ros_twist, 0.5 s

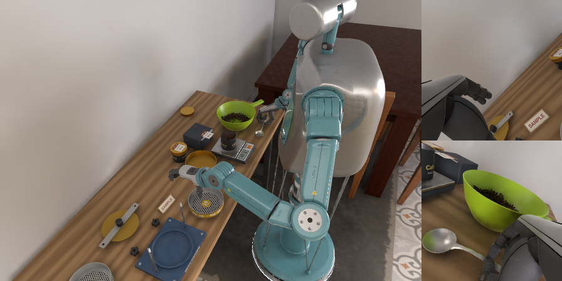R 241 -369 13, 12 31 -94, 97 -23 5, 0, tips 18 35 107, 19 53 108, 7 45 65. L 452 329 248, 28 -10 -95, -90 32 -30, 96, tips 15 12 123, 21 -106 124, 4 -106 125. Base. Camera 156 997 1076, 21 -73 -65, -97 -23 -6

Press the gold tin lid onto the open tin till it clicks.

right_twist: {linear: {x: 0.000, y: 0.000, z: 0.000}, angular: {x: 0.00, y: 0.00, z: 0.00}}
right_gripper: {position: 0.011}
right_thumb: {thumb_x: -0.002, thumb_y: -0.019, thumb_z: 0.002}
right_index: {index_x: -0.003, index_y: 0.028, index_z: -0.002}
right_middle: {middle_x: 0.000, middle_y: 0.000, middle_z: 0.004}
left_twist: {linear: {x: 0.000, y: 0.000, z: 0.000}, angular: {x: 0.00, y: 0.00, z: 0.00}}
left_gripper: {position: 0.096}
left_thumb: {thumb_x: 0.000, thumb_y: 0.000, thumb_z: 0.000}
left_index: {index_x: 0.000, index_y: 0.000, index_z: 0.000}
left_middle: {middle_x: 0.000, middle_y: 0.000, middle_z: 0.000}
cmd_vel: {linear: {x: 0.000, y: 0.000}, angular: {z: 0.000}}
